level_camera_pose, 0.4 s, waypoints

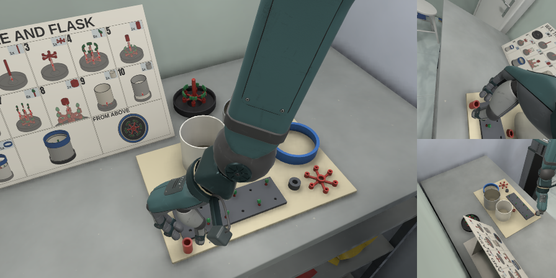R -54 514 281, 8 99 -7, -94 9 33, 25, tips 15 9 125, 20 50 123, 5 50 122. Base. Camera 573, 0 72 70, 100 1 0
R486628320508599493406509533025t500500500i500500500m500500500 B500500500

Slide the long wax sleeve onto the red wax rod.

R486635320508599493406510533024t500499500
